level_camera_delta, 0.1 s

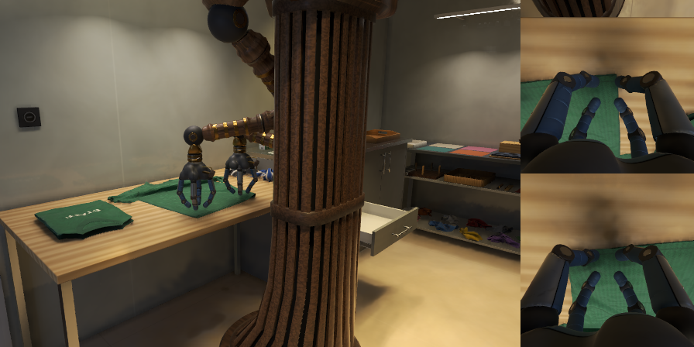R -94 461 1679, 1 100 0, -100 1 -2, 47, tips 0 -33 179, 34 0 179, 0 33 179, -34 0 179. L -263 461 1465, 1 100 0, 1 0 -100, 47, tips 0 33 179, 34 0 179, 0 -33 179, -33 0 179. Base. Camera 1319, 0 22 98, 100 0 0

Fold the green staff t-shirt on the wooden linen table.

R488516499500500501499t500499500i500500500m500500500r499500500 L501515502500500501499t500500500i501500500m500500500r500500500
